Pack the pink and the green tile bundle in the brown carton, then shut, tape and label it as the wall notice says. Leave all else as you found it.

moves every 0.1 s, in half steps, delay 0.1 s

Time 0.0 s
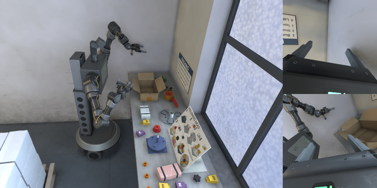C535 R469731617511507599592538487110e425775526 L516716776589529534470483594110e435642720

hold
R500496500 L500498500
R500490500e500490500 L500490500e500490500
R500478500e500478500 L499478502e500478500
R500466500e497466501 L499464502e501464503
R499456502e500456500 L499456502e500456500
R499446502e503448499 L500446500e495450497
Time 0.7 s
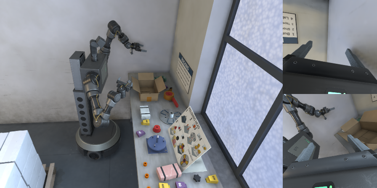C535 R469726616511507599592538487110e425769526 L516711777589529534470483594110e434636720

R500442500e506446499 L500442500e493450493
R500446500e503450499 L500446500e496452495
R500452500e500454500 L500452500e500454500
R500454500e500454500 L500456500e502454501
R500454500e500454500 L500454500e500454500
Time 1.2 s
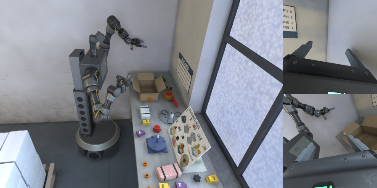C535 R469713617511507599592538487110e426757526 L516698777589529534470483594110e434624719

R500452500e500454500 L500452500e498454499
R500454500e500454500 L500454500e500454500
R500452500e500454500 L500452500e500454500
R500456500e497456501 L500456500e502454501
R499456502e497454501 L500454500e502454501
